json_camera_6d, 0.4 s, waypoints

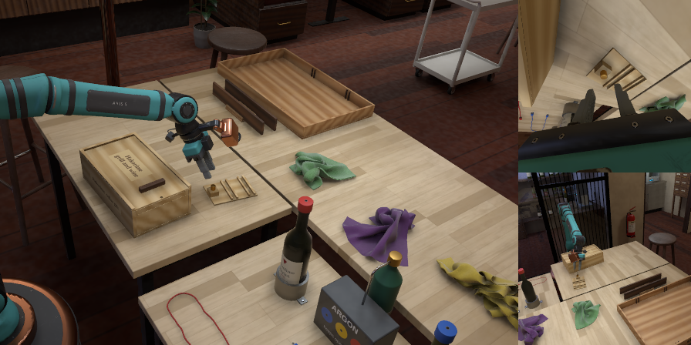R -154 -6 1603, 33 80 50, 18 -58 80, 36. Base. Camera 1063, 9 -80 -60
{"arm": {"position": [-0.154, -0.006, 1.603], "rotation": [-0.926, 0.172, 0.336, 0.182, -0.575, 0.797], "gripper": 0.036}, "base": [0.000, 0.000, 0.000]}

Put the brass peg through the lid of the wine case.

{"arm": {"position": [-0.140, 0.041, 1.635], "rotation": [-0.923, 0.167, 0.346, 0.193, -0.577, 0.793], "gripper": 0.036}, "base": [0.000, 0.000, 0.000]}
